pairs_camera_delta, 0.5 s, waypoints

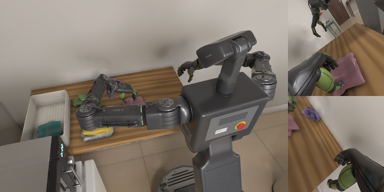R 253 -115 1300, -2 66 75, -68 -56 47, 58, tips 15 11 124, 21 83 125, 4 83 126, -12 84 121, -28 85 109. L -85 26 1242, 17 67 72, -92 36 -11, 43, tips 15 -18 124, 21 -76 125, 4 -76 126, -13 -77 122, -28 -79 109. Base. Camera 1863, -3 -71 -71

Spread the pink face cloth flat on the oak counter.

R: position x=+0 y=+0 z=+1 grip=+1 thumb thumb_x=+0 thumb_y=+0 thumb_z=+0 index index_x=+0 index_y=+0 index_z=+0 middle middle_x=+0 middle_y=+0 middle_z=+0 ring ring_x=+0 ring_y=+0 ring_z=+0 little little_x=+0 little_y=+1 little_z=+1 | L: position x=+27 y=-36 z=+13 rotation rx=-6.5 ry=-14.0 rz=+6.3 grip=-1 thumb thumb_x=+0 thumb_y=+0 thumb_z=+0 index index_x=+0 index_y=-1 index_z=+0 middle middle_x=+0 middle_y=-1 middle_z=+0 ring ring_x=+0 ring_y=+0 ring_z=+0 little little_x=+0 little_y=-1 little_z=+1 | base forward=+0 left=+0 turn_left=+0.0
